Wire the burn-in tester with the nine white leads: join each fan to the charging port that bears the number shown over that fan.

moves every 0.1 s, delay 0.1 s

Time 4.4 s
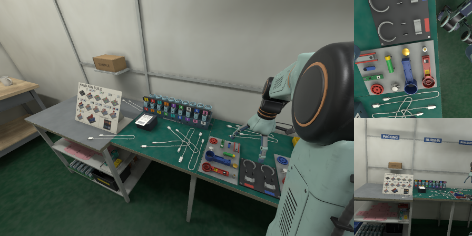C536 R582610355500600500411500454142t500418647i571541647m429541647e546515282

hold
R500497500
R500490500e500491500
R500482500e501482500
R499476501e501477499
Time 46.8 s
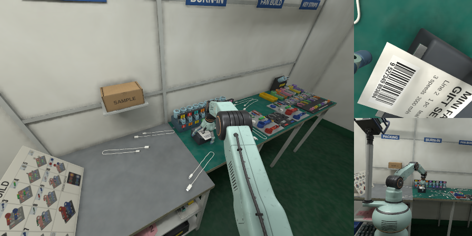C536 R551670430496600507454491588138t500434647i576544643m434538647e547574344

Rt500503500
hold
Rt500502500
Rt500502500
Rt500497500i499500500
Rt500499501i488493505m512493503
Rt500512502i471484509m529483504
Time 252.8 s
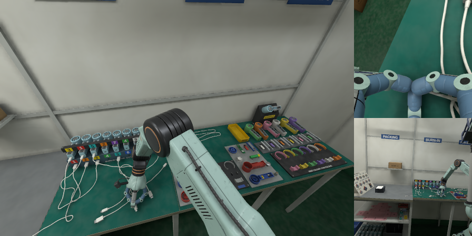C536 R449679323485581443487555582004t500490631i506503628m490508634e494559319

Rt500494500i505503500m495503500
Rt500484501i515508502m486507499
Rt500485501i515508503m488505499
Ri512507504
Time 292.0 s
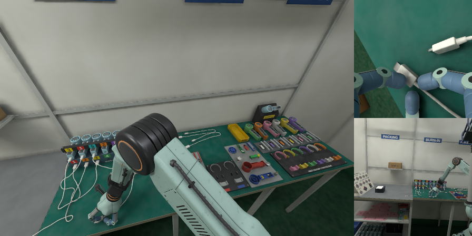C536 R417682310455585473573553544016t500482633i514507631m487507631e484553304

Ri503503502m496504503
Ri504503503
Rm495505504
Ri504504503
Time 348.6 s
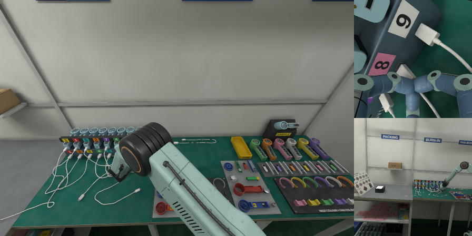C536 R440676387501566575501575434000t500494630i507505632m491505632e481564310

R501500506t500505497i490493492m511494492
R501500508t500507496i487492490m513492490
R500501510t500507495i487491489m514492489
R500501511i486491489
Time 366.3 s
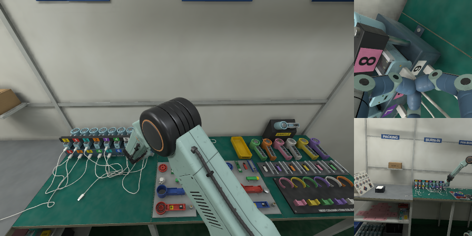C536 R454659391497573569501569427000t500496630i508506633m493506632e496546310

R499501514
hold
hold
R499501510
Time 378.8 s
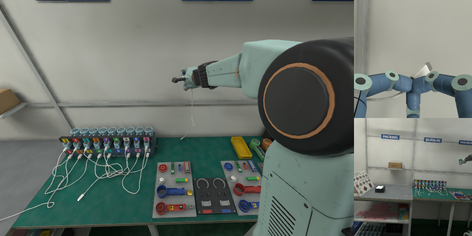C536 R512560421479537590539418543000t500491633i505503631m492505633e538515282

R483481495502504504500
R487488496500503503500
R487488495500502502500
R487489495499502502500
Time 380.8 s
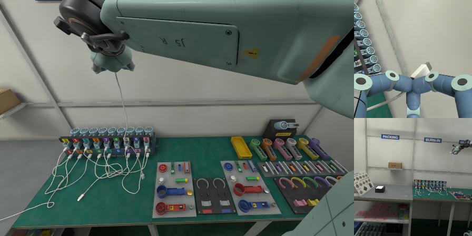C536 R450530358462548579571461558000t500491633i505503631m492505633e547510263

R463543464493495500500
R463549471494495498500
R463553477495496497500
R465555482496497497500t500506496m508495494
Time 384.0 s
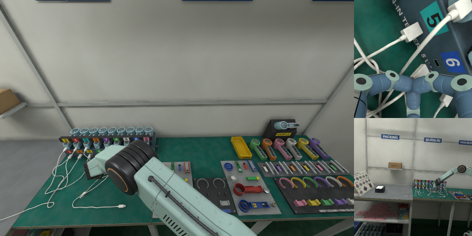C536 R409676382494573568585467542000t500491633i505503632m492505633e472575305

hold
hold
hold
hold
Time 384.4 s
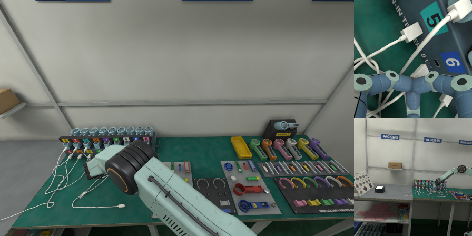C536 R409676382494573568585467542000t500491633i505503632m492505633e472575305

hold
hold
hold
R501499504502500498500
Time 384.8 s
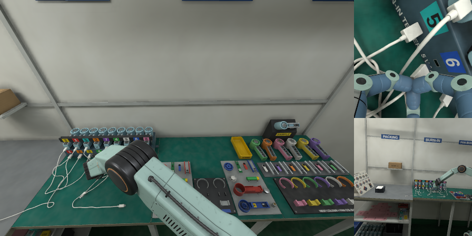C536 R409676382494573568585467542000t500491633i505503632m492505633e472575305

R502498506504501496500
R502499507503501496500
R502500506502501498500
hold
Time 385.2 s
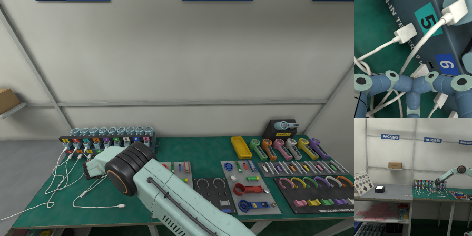C536 R410675385498570571583462540000t500491633i505503632m492505633e471577305

R500501501
hold
hold
R501501501499499499500
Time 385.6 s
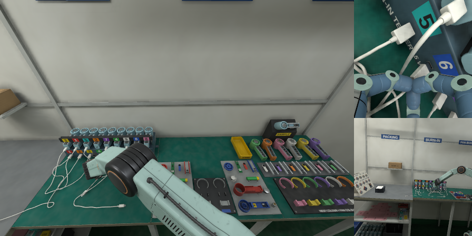C536 R410675385499570571583461539000t500491633i505503632m492505633e471578305

R503502502
R503502503
R502502503
R501502504t500506496i494496496m508495494
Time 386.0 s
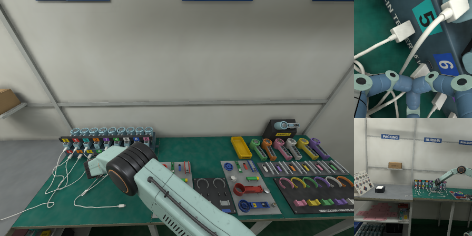C536 R411676386499571571583461540000t500491633i505503632m492505633e471578306

R500501505t500507495i493496495m509494493
R500500505t500508495i492495494m510494492
R500500505
R500500506
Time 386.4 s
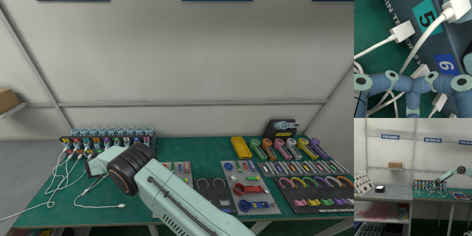C536 R411676386499571571583461541000t500491633i505503631m492505633e471579306

R501500507
hold
hold
hold
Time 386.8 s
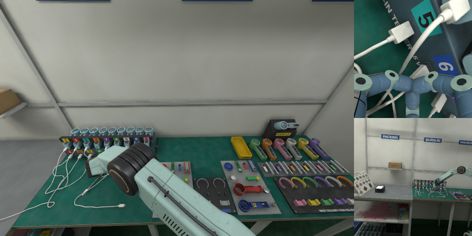C536 R411676387499571571583461541000t500491633i505503631m491504633e471579307

hold
hold
R500500507499500500500t500509494i491495493m512494491
R500500509498500500500t500512492i488493490m515492488
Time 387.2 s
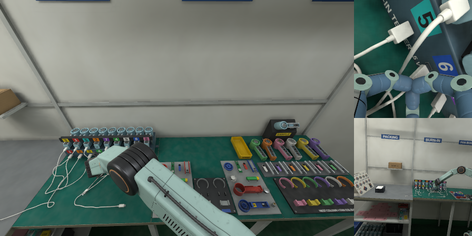C536 R411676387499571570583461541000t500491633i505503631m491504633e471579307

R501499510498500500500t500512491m515492487
R501499511
R501499513
R501500514i488493490
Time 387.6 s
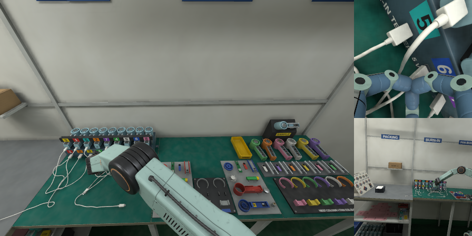C536 R411676388498573569582462542000t500490633i504502631m491504633e472579308

R501502512
R501502513
hold
hold
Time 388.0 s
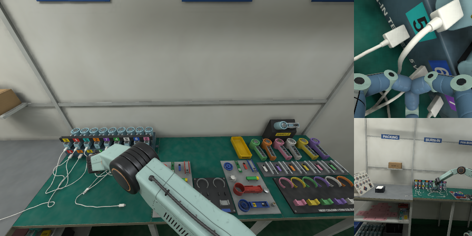C536 R410676390498573569582462542000t500490632i504502630m491504632e472580309

R501502510
R501502507500501500500
R501502505
R502502502
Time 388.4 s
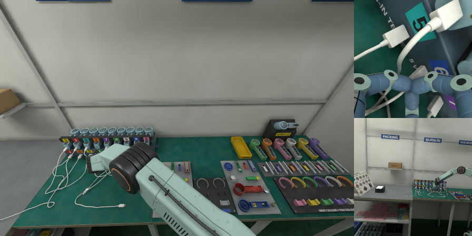C536 R410676389498573568582462542000t500490632i504502631m491504632e472580308

R502502501
R502502500
hold
hold
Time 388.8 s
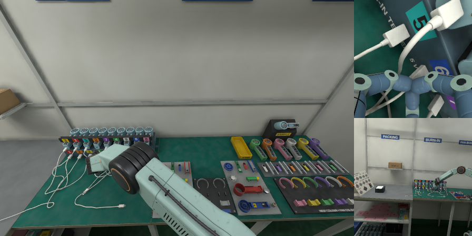C536 R411676388499573569583462542000t500490633i505502631m492504633e472579307

Rt500512492m515492488
R501501500502500500500t500508494i493496493m511495491
R502501500504500501500t500500498i502501499m501500497
R501501499506500501500t500494499i509505501m495504499
R501501498508500500500t500493500i510506502m493504500
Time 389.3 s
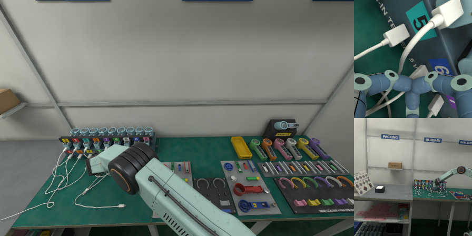C536 R411676388498571571583462541000t500490633i505503631m492504632e472579307

R501501497509500500500t500493501i508505502m494504501
R500500496508500500500t500488501i509505501m492505501
R500499494507500501500t500489500
R500498491505500501500t500491499
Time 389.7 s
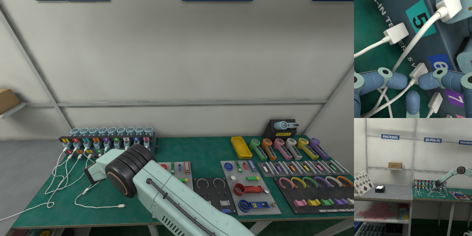C536 R411675387498562579583457536019t500482633i515508632m485509632e470580305

R500496490503500500500t500497499
R500495490t500502500
R500494491501500500500t500504501
R500496494
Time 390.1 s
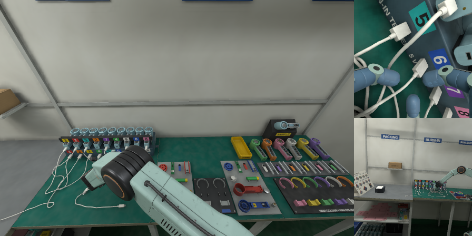C536 R411674383497558582583456534031t500474632i519511633m481511633e469578303

hold
Rt500501500
R500500500
R500499499
R500492494499498500500
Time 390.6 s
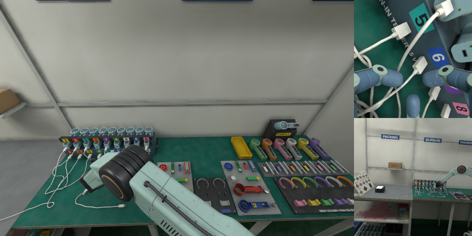C536 R411673382497557582583456534029t500477633i519511633m481511633e469576302

R499485489499496499500
R497481484497488498500
R495484480494480496500
R495491476492472495500
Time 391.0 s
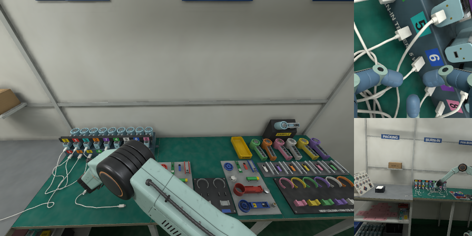C536 R410667377490559580579455542029t500478633i519511633m481511633e472568300

R495498471490465493500
R497502467489462491500
R500502464490461490500
R502501464492460489500
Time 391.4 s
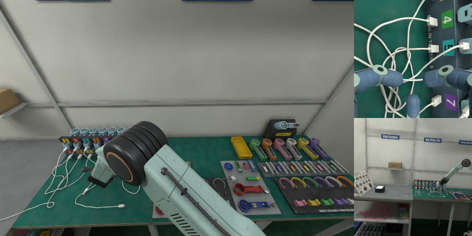C536 R407666365463571560545457579029t500478633i519511633m481511633e480555300

R503499468493461489500
R503498477495469490500
R503498485498477491500
R502498488499480492500
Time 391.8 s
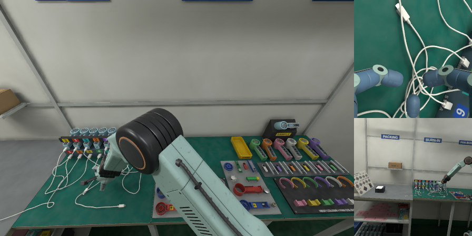C536 R407666350451582528491463592029t500478633i519511633m481511633e487548302

R501497488499480492500
R502497485499474489500
R504499483499469486500
R505500483499468483500
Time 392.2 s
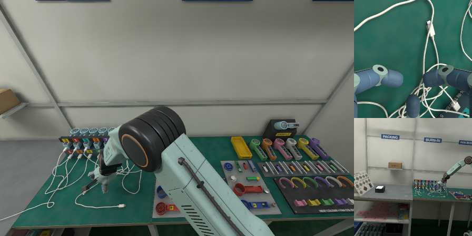C536 R408665344456589511456468584029t500478633i519511633m481511633e488547302

R505500483499469481500
R506501483499469479500
R507500482499471477500
R508499481499472475500
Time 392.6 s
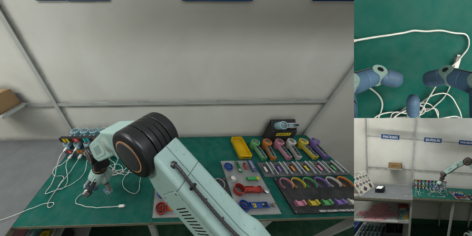C536 R411665336481598494416487553029t500478633i519511633m481511633e483552302

R509496480499474474500
R509494479500477473500
R510492478501480473500
R510494479501484476500
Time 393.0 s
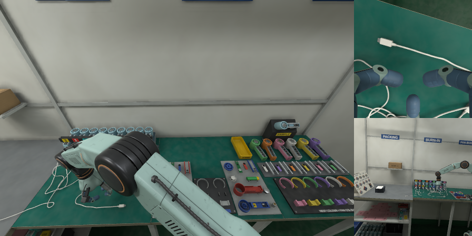C536 R416663327522597493404523516029t500478633i519511633m481511633e473563297

R510497482501489480500
R509503487500493487500
R508506492500496493500
R505504497500499497500
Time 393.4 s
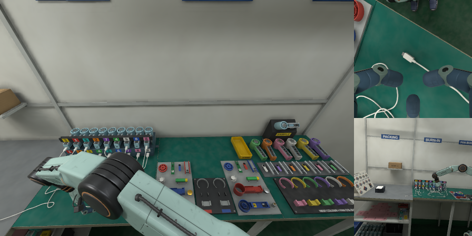C536 R421662320549587501413549499029t500478633i520511633m481511633e466572291

hold
hold
R502505501500499500500t500502500i498499500m502499500
R505510501t500503499i496498498m504498498
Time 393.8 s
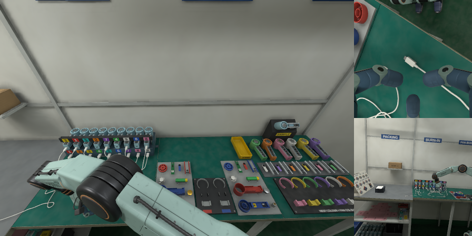C536 R422663319551586501414551498029t500478633i520511633m481511633e465573291

R508516503500498500500t500511494i486492491m514492491
R511520504500497500500t500503498i495498497m504497497
R512524504500497500500t500510495i487493492m512493492
R513525504500497500500t500499501i500500502m500500502
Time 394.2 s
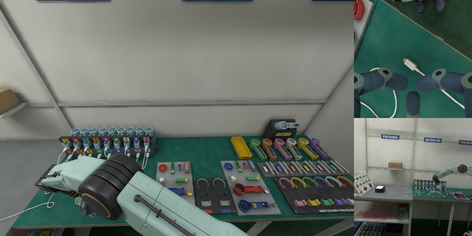C536 R426669321551586503414552496010t500485629i511506627m490506627e465573292

R511524503t500497503i506503505m495503505
R507520502500499500500
R504515501
R502510501
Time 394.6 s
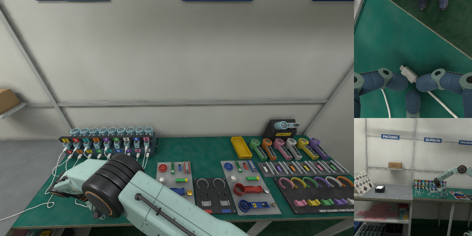C536 R431679322552586504415552493015t500483631i513507631m487507631e465576293

Rt500499501
R500501500
Ri500501501
Rm499501501
hold
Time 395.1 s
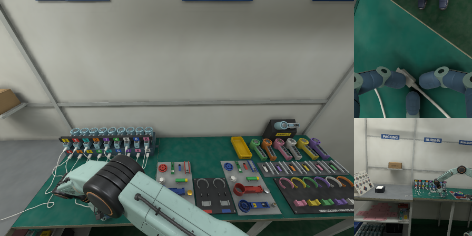C536 R431682322551586504415551493019t500482633i515508632m485508632e465577294

R500502500
R500503500
Ri501502501m499501501
hold
Rm499502501
Ri501503502
hold
R501501501i501504502
R502500502m498503502
R502501502
R501503501
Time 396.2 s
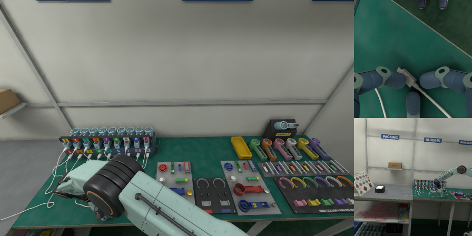C536 R431681322551586504414551493021t500482633i516509633m484510633e465576294

hold
Rt500505500i496499501m503498501
Ri496498500m504497500
Rt500505500i495498500
Rt500505500i495498500m505498500
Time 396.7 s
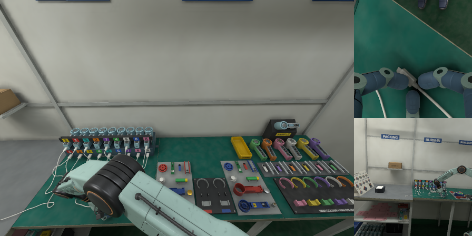C536 R431682322551586504414551493014t500486633i514507633m487507633e465577294

Rt500504500m505498500
Rt500505500i495498500m505498500
Rt500505500i495498500m505498500
Rt500500499i495498500m500500499
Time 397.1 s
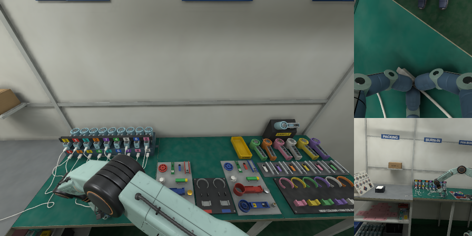C536 R431682323551586504415551493005t500490633i510505633m491505633e465577294

Rt500501499i497499498m503498498
Rt500503497i495497495m506497495
Rt500503498
hold
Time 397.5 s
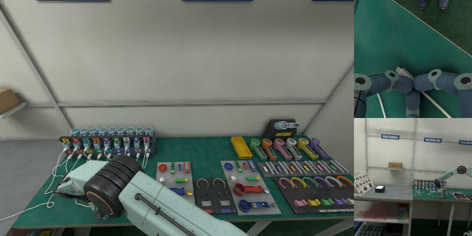C536 R431682323551586504415552493003t500492631i509504633m491505633e465577294

R501500500t500501500i495498497
Rt500502499i495498497m506497496
R500499500t500503499i494498496
R496497500i493497495m507496495
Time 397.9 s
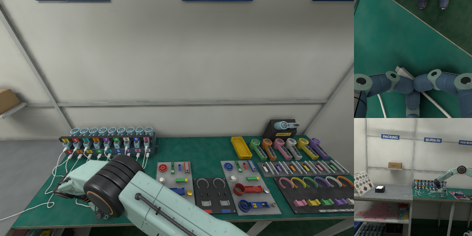C536 R432682322551586504415552493001t500493631i509504632m492504632e465577294

R492493499t500504498m508496494
R490488499t500504498i492496494
R490483499t500505497i491496493m509495493
R492484499
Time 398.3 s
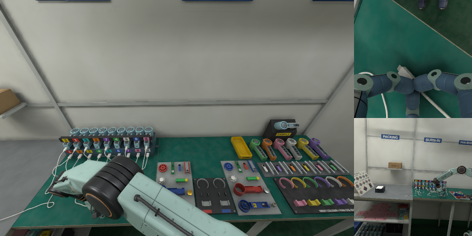C536 R428678322551586504415552493001t500494631i508504632m492504632e465577293

R494487500
R497493500
hold
hold
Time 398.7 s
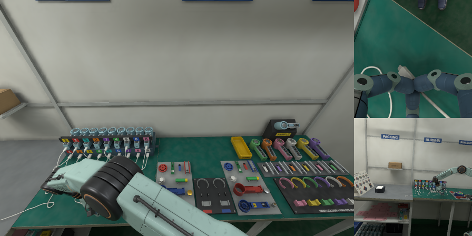C536 R426673322551586504415552493000t500494631i508504632m492504632e465576292

R500493501500499500500
R501485503501497500500
R504479509502492500500
R506477516503486500500
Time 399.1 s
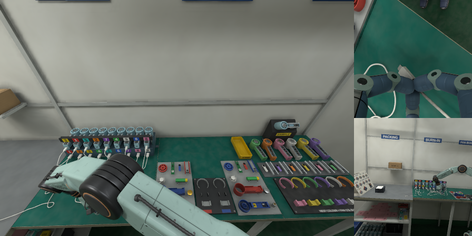C536 R426669323551586507415552491000t500494631i508504632m492504632e465574292

R508480523504479500500
R509484528505475499500
R509488530505472498500
R509491532505471497500
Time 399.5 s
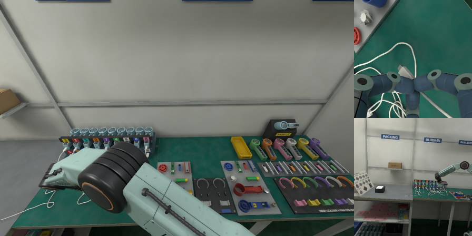C536 R430661335546584528422553467000t500494631i508504632m492504632e470563291

R509493535504471497500
R510494539503471496500
R512495542503471494500
R512495544503471493500
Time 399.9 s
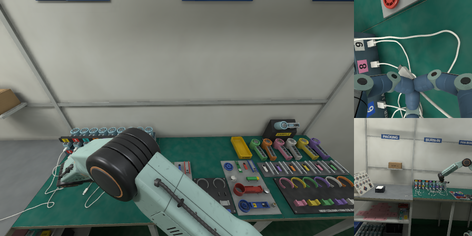C536 R434658351533580550446559440000t500494631i508504632m492504632e476554293

R512496543504471493500
R512497539504472492500
R510498535503473492500
R508499532502475492500
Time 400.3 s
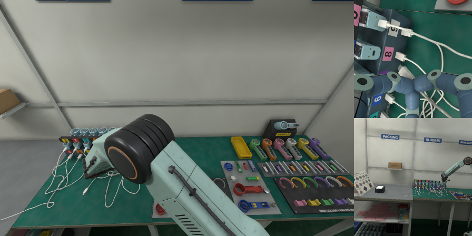C536 R438656369517575564483566427000t500494631i508504632m492504632e483550298

R507502531502480493500
R505504530501485495500
R502504523500492497500
R501503516501497499500
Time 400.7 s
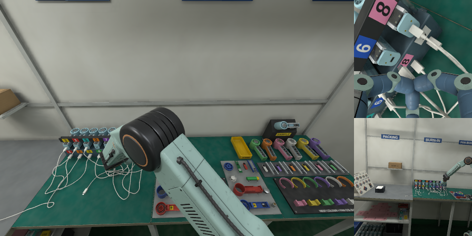C536 R441657382506573568510567427000t500494631i508504632m492504632e487549304

R501502508501499500500
hold
hold
hold
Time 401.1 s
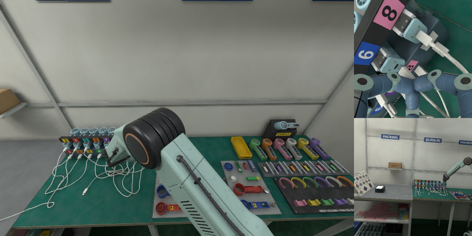C536 R441658385505573569511568427000t500494631i508504632m492504632e488551306

hold
R498501501
R496502503500500501500
R496502503500501502500
R497502502
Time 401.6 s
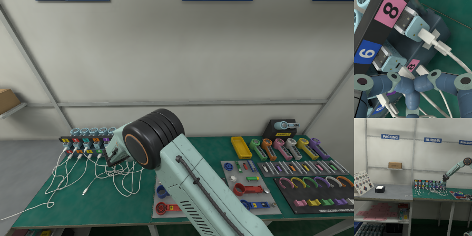C536 R440659386504573569510568427000t500494631i508504632m492504632e487551306

hold
hold
hold
R500500502500499501500
R500501503
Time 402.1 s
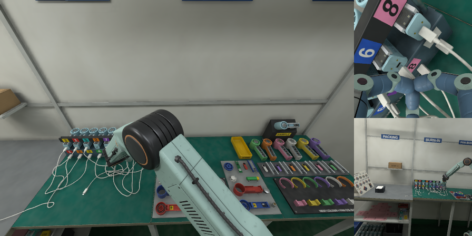C536 R439659387504573569509568427000t500494631i508504632m492504632e487552306

R500502503500499500500
R499503502
R499502502
R499500503
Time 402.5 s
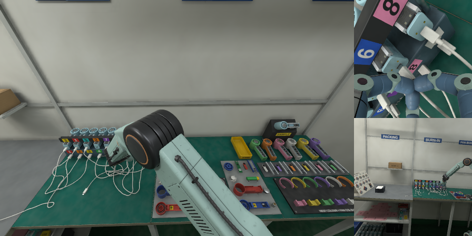C536 R439660388503573569510568427000t500494631i508504632m492504632e487553307

R500500504
R501500504
R501500505
R500500505
